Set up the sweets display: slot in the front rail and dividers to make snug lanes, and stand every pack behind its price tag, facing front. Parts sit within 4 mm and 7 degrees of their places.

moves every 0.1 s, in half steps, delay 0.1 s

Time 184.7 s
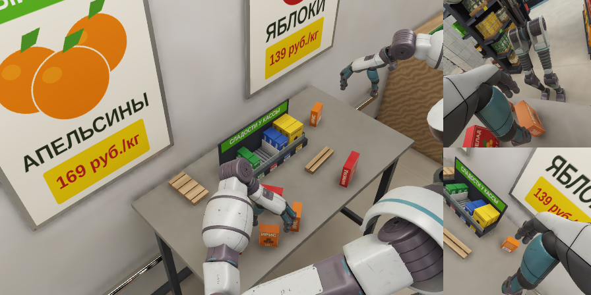C544 R621763595500600500415500553097t521499653i534617655m509617655e749708537 L523801463501600501401501516086t521495653i534389655m509389655e485762363

Le492486500
Le482466497
Le476450498
L500498500501500498500e476446498
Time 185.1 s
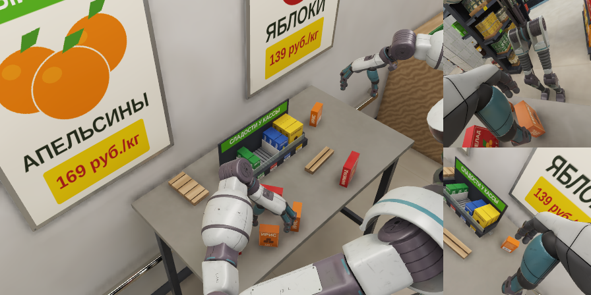C544 R621763595500600500415500553097t521499653i534617655m509617655e749708537 L523801464501600501401500516086t521495653i534389655m509389655e482757363

L500500500e478448498
Le480450499
L500500500e482450499
Le483450502
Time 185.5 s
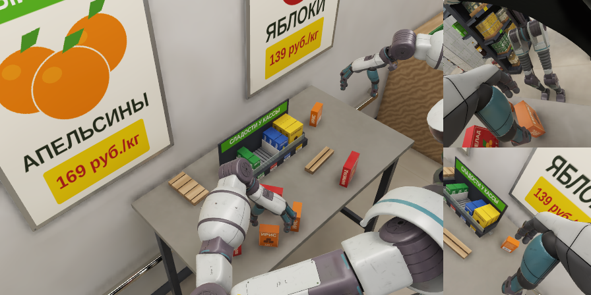C544 R621763595500600500415500553097t521499653i534617655m509617655e749708537 L523801464501600501401501516086t521495653i534389655m509389655e479749363

Le483450502
Le484452504
Le486454505
Le488454505
